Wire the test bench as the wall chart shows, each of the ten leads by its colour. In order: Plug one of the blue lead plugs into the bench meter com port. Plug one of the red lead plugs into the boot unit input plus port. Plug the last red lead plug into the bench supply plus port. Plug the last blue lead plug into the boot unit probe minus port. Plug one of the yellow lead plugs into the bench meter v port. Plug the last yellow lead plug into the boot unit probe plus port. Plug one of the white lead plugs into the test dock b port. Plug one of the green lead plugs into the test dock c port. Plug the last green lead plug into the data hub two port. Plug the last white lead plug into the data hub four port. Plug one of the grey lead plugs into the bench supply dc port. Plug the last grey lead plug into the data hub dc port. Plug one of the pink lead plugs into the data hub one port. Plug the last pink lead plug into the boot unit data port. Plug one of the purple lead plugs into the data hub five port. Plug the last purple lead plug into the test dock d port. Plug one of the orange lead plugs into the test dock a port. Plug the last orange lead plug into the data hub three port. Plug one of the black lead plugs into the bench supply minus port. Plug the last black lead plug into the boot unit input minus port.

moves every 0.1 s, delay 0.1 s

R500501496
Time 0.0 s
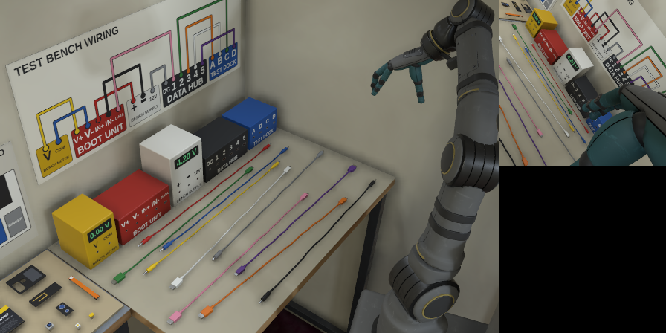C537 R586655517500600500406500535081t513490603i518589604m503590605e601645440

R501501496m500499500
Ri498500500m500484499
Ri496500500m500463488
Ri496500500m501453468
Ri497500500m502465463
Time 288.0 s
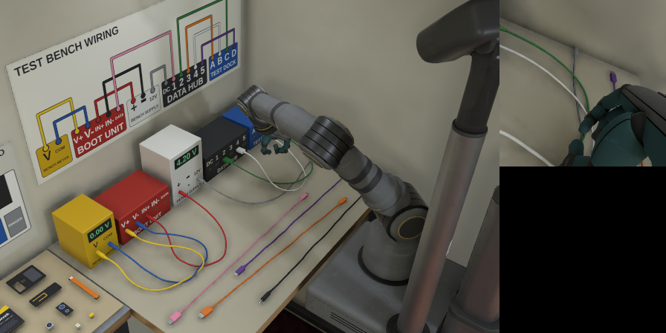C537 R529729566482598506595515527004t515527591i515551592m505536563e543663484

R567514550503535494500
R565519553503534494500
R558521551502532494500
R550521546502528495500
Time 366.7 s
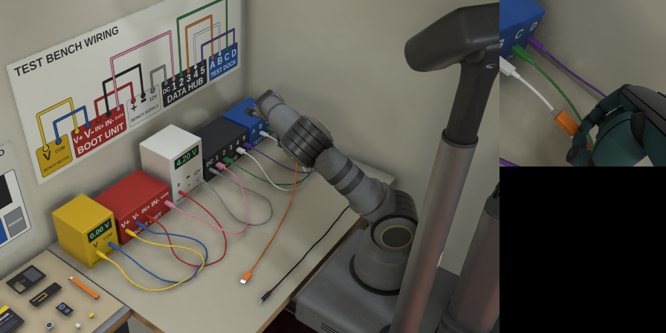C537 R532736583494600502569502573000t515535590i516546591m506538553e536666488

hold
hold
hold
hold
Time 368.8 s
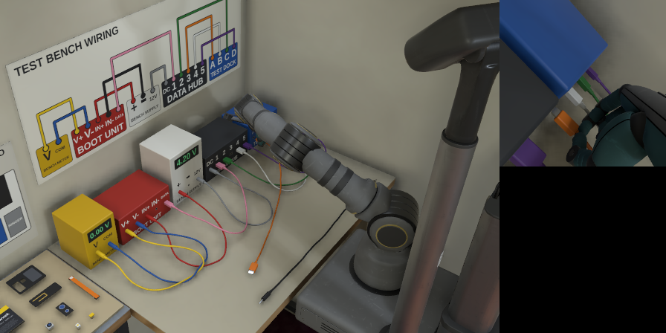C537 R518743595499600504558497581000t515535590i516546591m506538553e531677498

R496499503
R496500503
R495500503
R496500503
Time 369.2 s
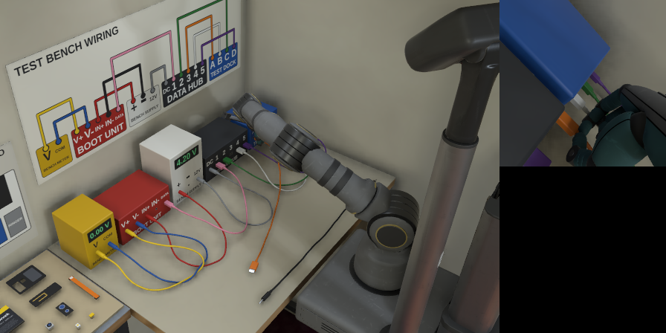C537 R518743595499600504558497581000t515535590i516546591m506538553e531678499

hold
hold
hold
R496500503
R495500503
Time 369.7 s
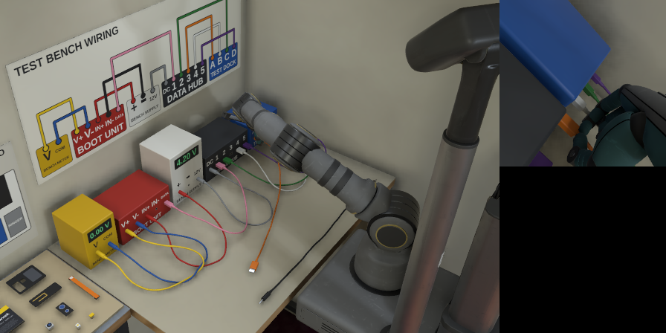C537 R517743595499600504558497581000t514535590i516546591m506538553e531678499

hold
hold
R496500503
hold
hold
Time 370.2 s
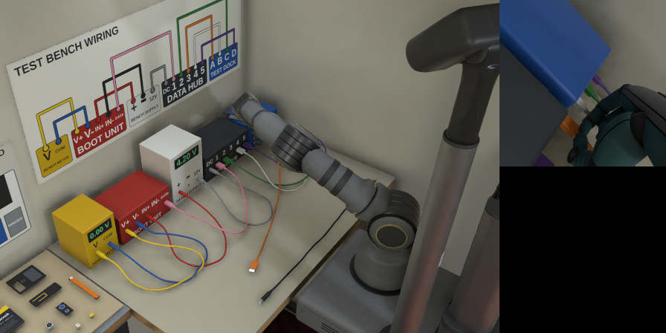C537 R517743596499600504558497581000t514535590i516546591m506538553e531678500

hold
R494500502500503500500
R491500501500506500500
R490500502500507500500
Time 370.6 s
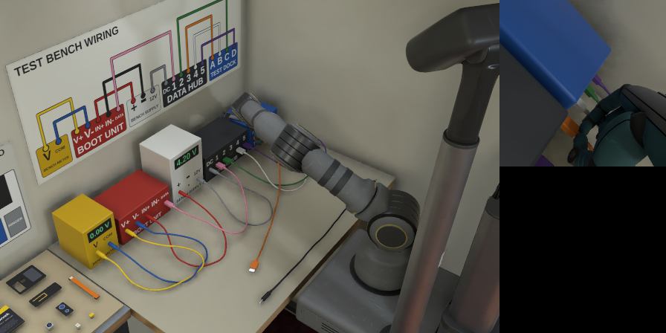C537 R517743596499600504559497580000t514535590i516546592m506538553e531679500

R490501503
R492501503
R494500502
R496500501500497500500
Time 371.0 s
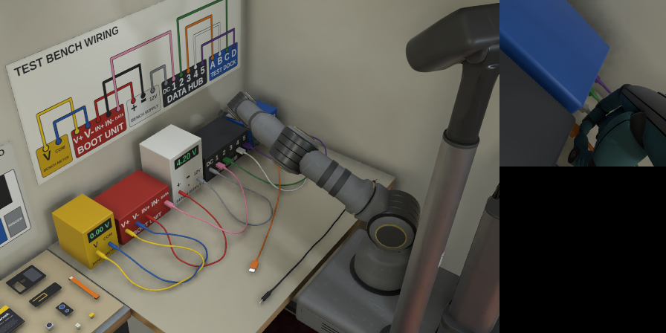C537 R516743596499600504564497577000t513535590i516547592m506538553e530681501

R499500500500495500500
R502500499500493500500
R504500499500493500500
R504500498
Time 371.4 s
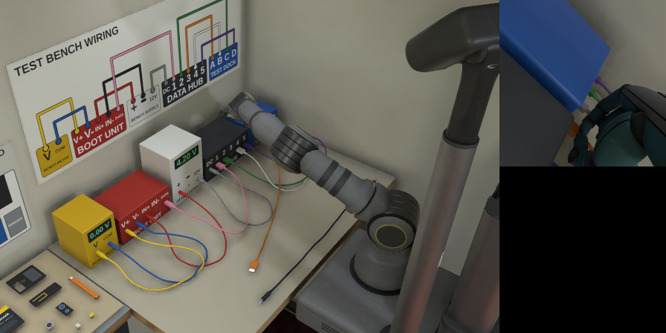C537 R516743596499600504561497579000t514535590i516546592m506538553e531679500

hold
hold
hold
hold
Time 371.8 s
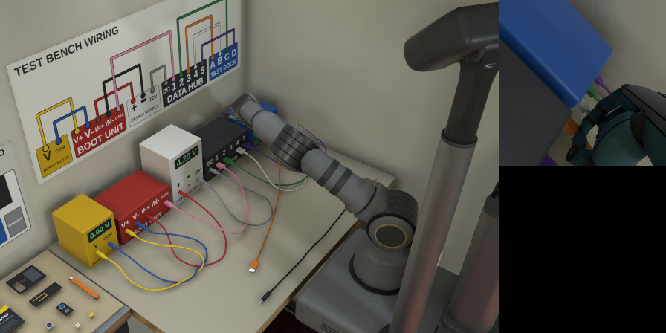C537 R516743596499600504558497581000t515535590i516546592m506538553e531678499

hold
Rt503516488i504484488m500499502
Rt500503496i501495496m500500505
Rt500494500i500504500m500498507
Rt499492500i499505500m500499505
Rt499493501i499506501m500500502
Ri499503501m500501503
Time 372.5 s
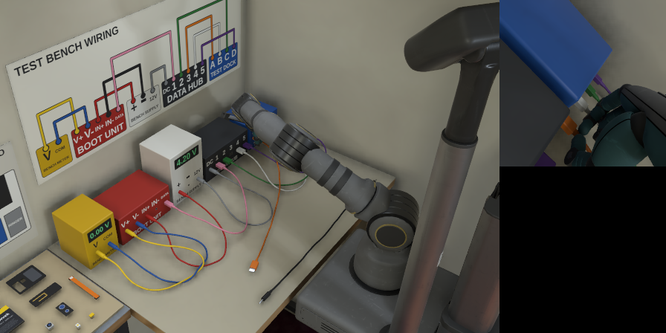C537 R517743595499600504558497581000t515531590i515549591m506536559e531678499

Rt500499500m500500502
Ri500499500
R501496500t500501500m500500501
R503491499
R505482497
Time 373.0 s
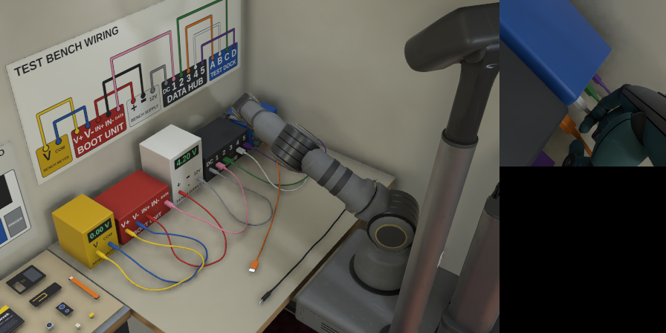C537 R517743595499600504558497581004t515527590i515551592m506536561e531678499

R507475496
R506478496
hold
hold
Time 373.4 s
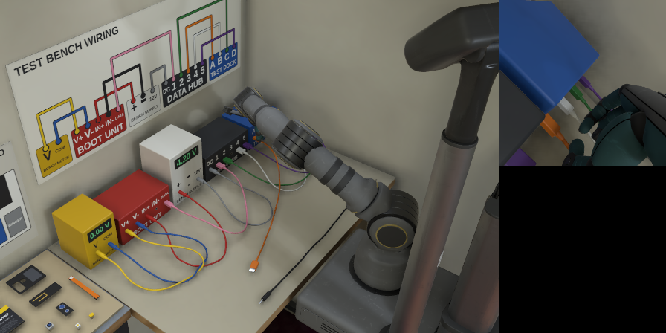C537 R519736594499600504558497581003t515528590i515551592m506536562e533674497

hold
hold
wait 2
B497497500
B487490500
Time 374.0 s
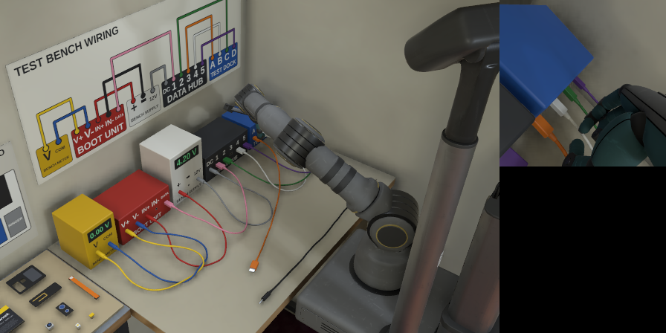C537 R519735594499600504558497581003t515528590i515551592m506536562e533673497

B476480500
B469474500
B471476500
B481484500
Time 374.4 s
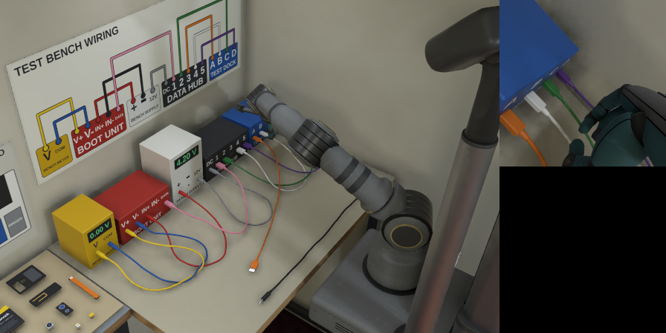C537 R532735595499600504558497581003t515528590i515551592m506536562e547673498

B492490500
B499485501
B501475501
B501471500
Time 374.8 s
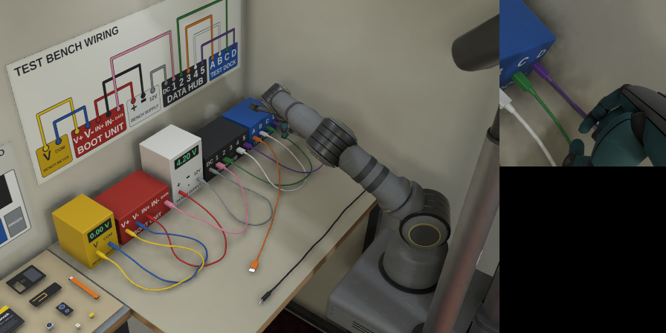C537 R537735597499600504558497582003t515528590i515551592m506536562e552673502

B500480500
hold
hold
hold
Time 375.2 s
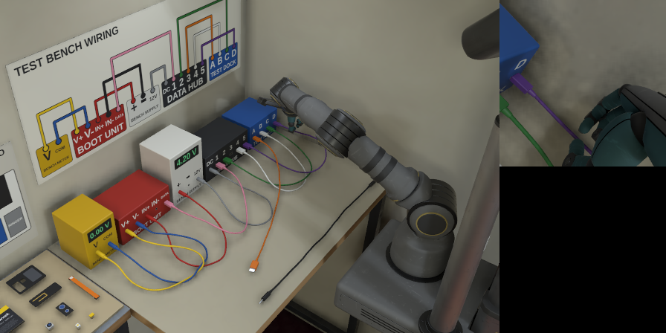C537 R542736603499600504558497582003t515528590i515551592m506536562e555673506

hold
R492493490500493500500
R482485477499485500500
R469476460499475501500
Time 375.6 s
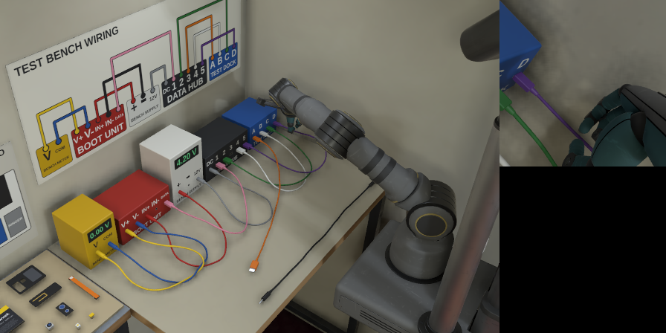C537 R541735602499600504557497582003t515528590i515551592m506536562e555673505

R461471447499468501500
R457471437498462501500
R458473430498460501500
R462479424497459500500
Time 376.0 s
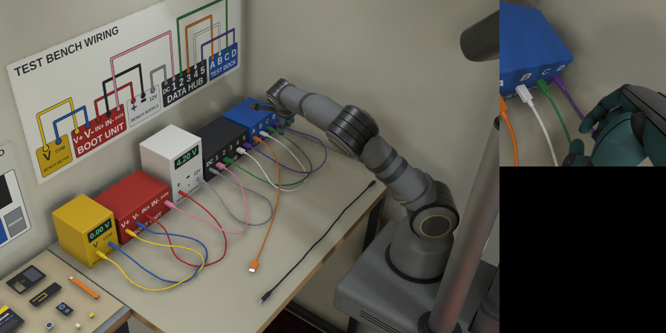C537 R530728588497600503531498595003t515528590i515551592m506536562e561662493

R466485421498458500500
R470492417497459500500
R474498416497459500500
R479504414497460500500
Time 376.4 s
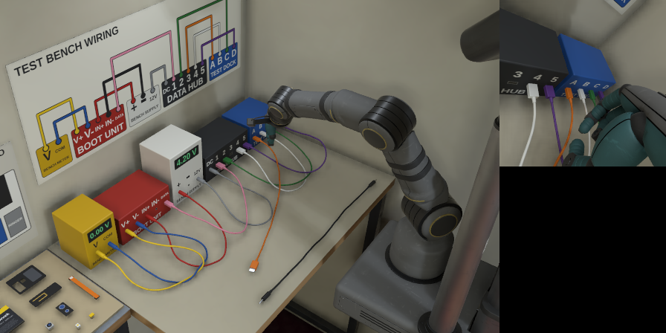C537 R519722565496600500488500599003t515528590i515551592m506536562e576650483

R484508413497461500500
R489514413497462499500
R493518413497464499500
R496522414498465499500
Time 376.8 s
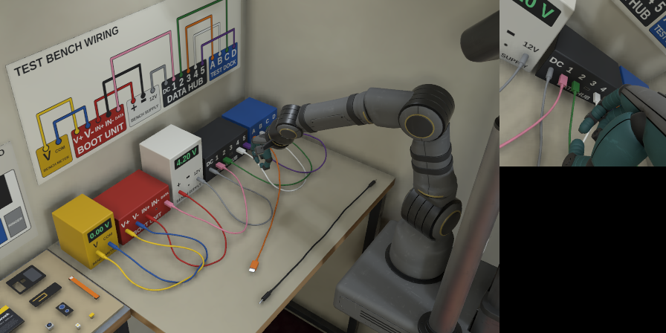C537 R514724535498600496445502583003t515528590i515551592m506536562e596643485

R498524414498466499500
R502526415498467499500
R504528418498469499500
R506527427498473499500
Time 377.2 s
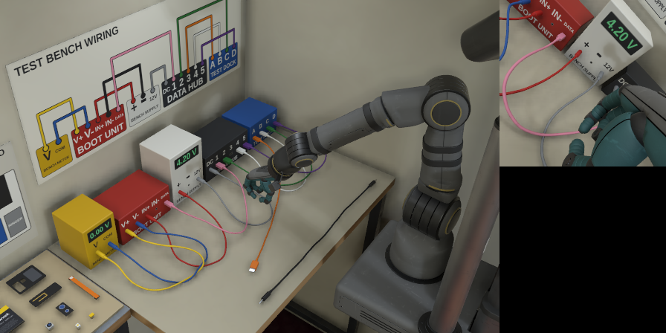C537 R513732509501600494419504558003t515528590i515551592m506536562e602643490

R506523440498478499500
R504516460499485500500
R503509478499492500500
hold
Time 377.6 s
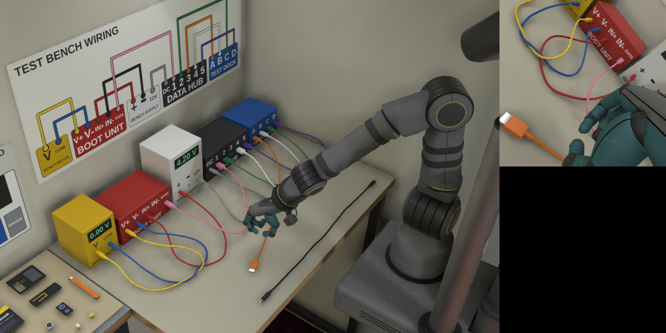C537 R515739491503600494408505538003t515528590i515551592m506536562e601643488

hold
hold
R500499501
R499500501t500498500i500502500
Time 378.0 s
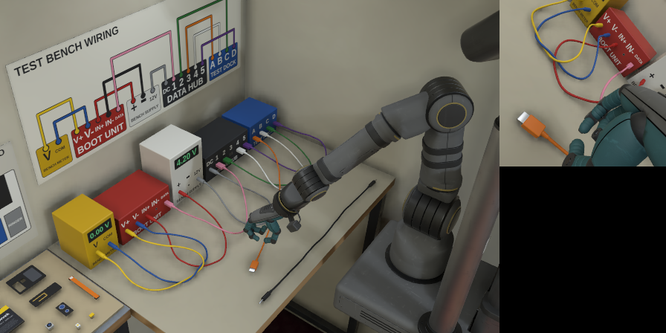C537 R515739489503600493407505537003t515528590i515551592m506536562e601643488

R497506499500499500500
R495513495500497500500
R493522491500495500500
R492527489500495500500
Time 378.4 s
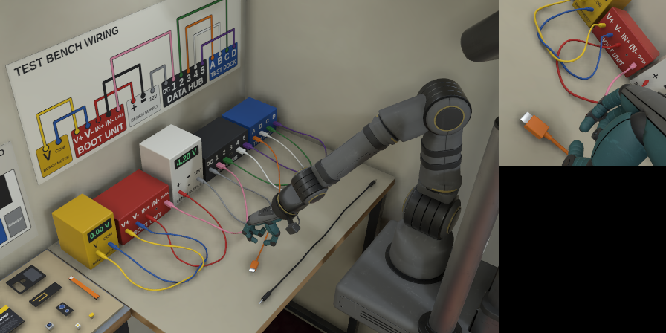C537 R514742488503600493406505535006t514526590i515553592m506537562e598643484

R493528492500496500500
R496525495
R498520498
R500515500
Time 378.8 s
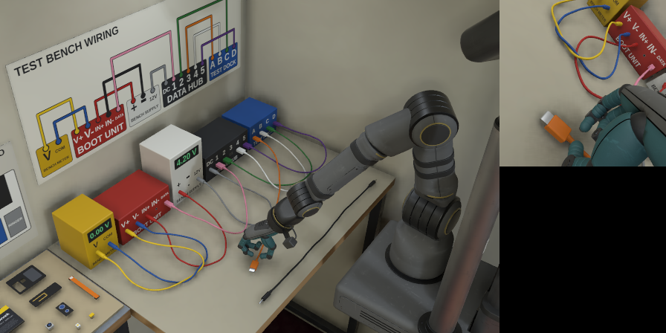C537 R512749486504600494405505532006t514526590i515553592m506537562e591645477

hold
R500505501
hold
hold
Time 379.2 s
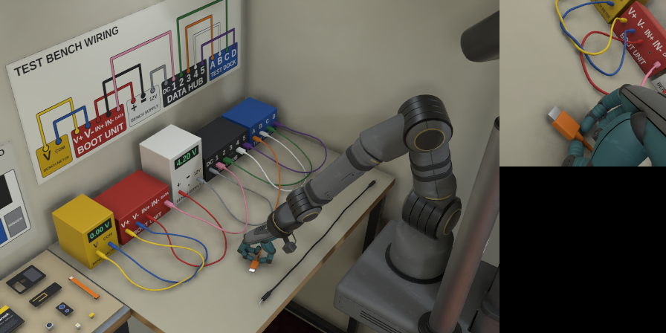C537 R512752485503600494405505532006t514526590i515552591m506537562e588646475

hold
Rt500503500i500498501
Rt500506500i500496501
Rt500505500
Ri500496501
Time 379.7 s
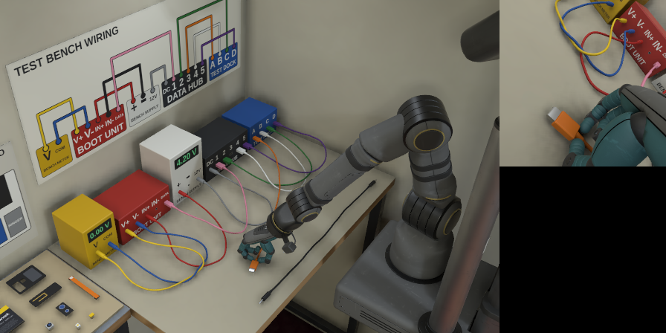C537 R512752485503600494405505532000t514530591i515550591m506537562e588646475

Rt500502500i500496500
Rt500502500i500495500
Rt500503500i500497500
Rt501508495i501492496m500500499
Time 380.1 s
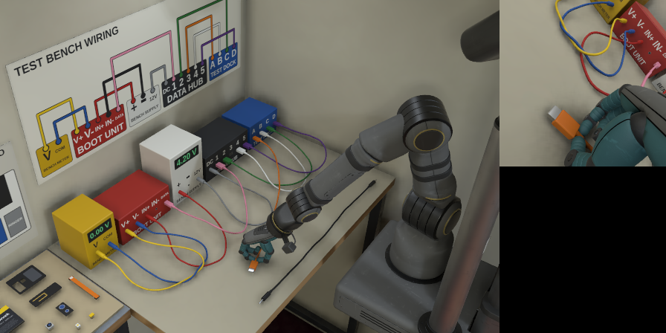C537 R512752485503600494405505532000t514532591i516546592m506537562e588646475

Rt503517488i504484489m500500497
Rt504523482i505479483
Rt504522484i505480484m500500497
Rm500500497
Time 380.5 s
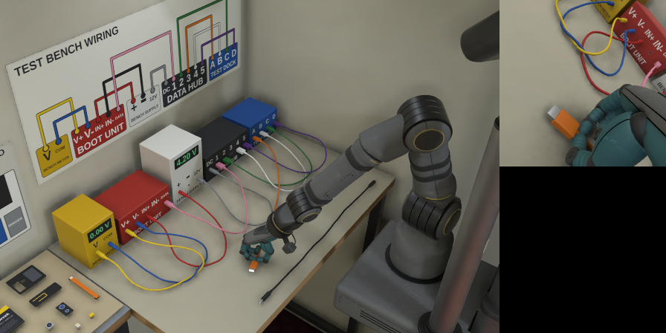C537 R512752485503600494405505532000t515534589i516545590m506537559e588646475

hold
Rm500500497
R501500501
R501495501
R501487502m500500498
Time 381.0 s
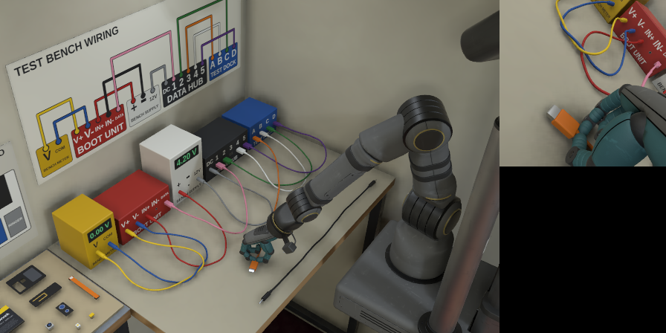C537 R512752485503600494405505532000t515534589i516545590m506537555e588646475

R502475509500505500500
R504464517500511500500e530491519
R508461527499519500500i505480484m500501499
R510462535499524500500
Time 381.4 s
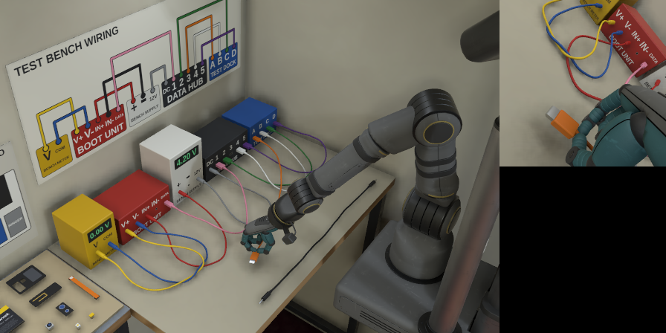C537 R513743489503600493408505539000t515534590i516545591m506537553e596643480

R512464543500529500500
R512462553501535501500
R514458560501540501500
R516458565501544502500
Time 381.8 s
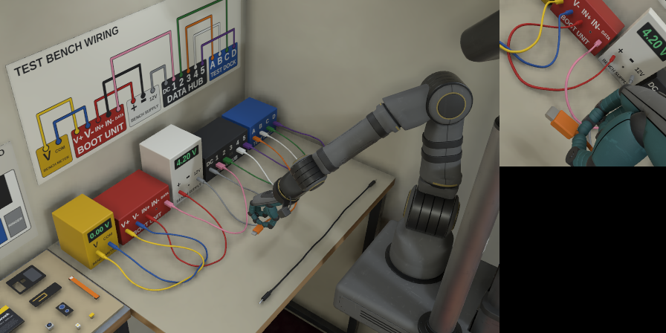C537 R516734500501600492422506563000t515534590i516545591m506538553e603643495

R517462565501545501500e514502510
R516470559501541501500
R513477549501535500500
R509486534501524500500
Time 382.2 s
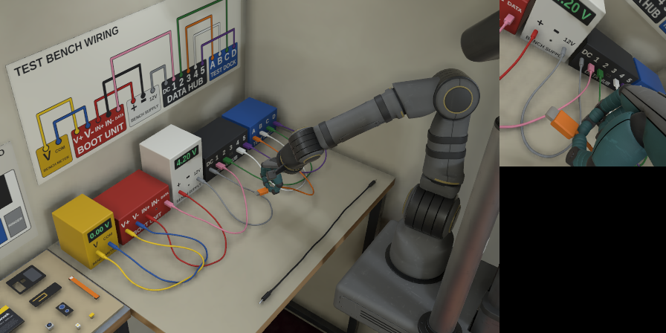C537 R520723519496600493457505590000t515534590i516545591m506538553e608644501

R505492519
hold
hold
hold
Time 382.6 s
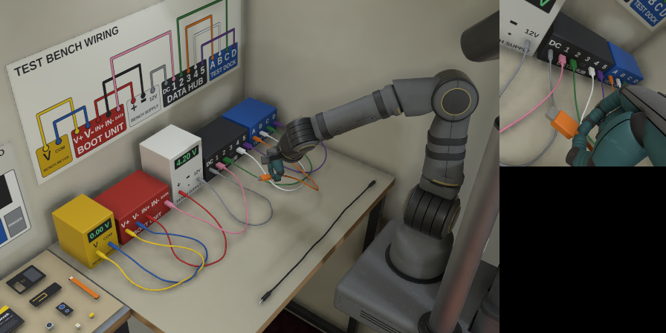C537 R522720525495600494472504596000t515534590i516545591m506538553e608644499

hold
B500501500
B500509500
B500522500
B500532499
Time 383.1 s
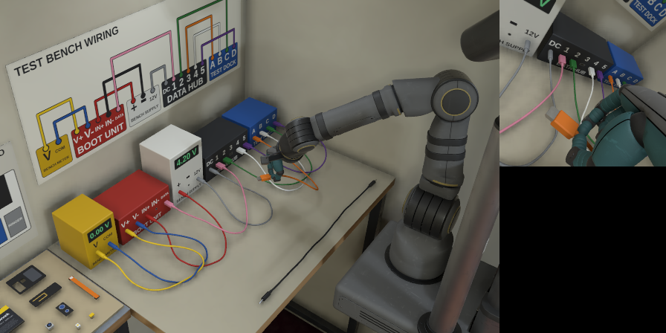C537 R520720523495600494472504596000t515534590i516545591m506538553e605644496

B500530499
B501517499
B508505500
B521500500
